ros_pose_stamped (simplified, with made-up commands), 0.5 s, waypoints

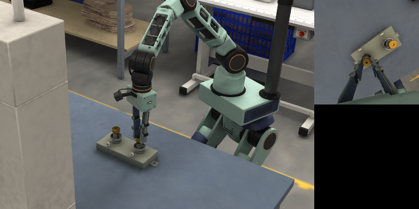R 564 128 100, 1 -1 -100, 0 -100 1, 28. Base. Camera 1388 1325 1068, -52 -69 -50, -81 58 3
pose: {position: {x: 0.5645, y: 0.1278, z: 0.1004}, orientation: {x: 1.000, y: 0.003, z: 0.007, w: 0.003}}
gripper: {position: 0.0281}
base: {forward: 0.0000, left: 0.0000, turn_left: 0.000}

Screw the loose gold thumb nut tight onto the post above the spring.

pose: {position: {x: 0.5651, y: 0.1286, z: 0.1009}, orientation: {x: 0.850, y: -0.527, z: 0.006, w: -0.003}}
gripper: {position: 0.0170}
base: {forward: 0.0004, left: -0.0002, turn_left: 0.000}
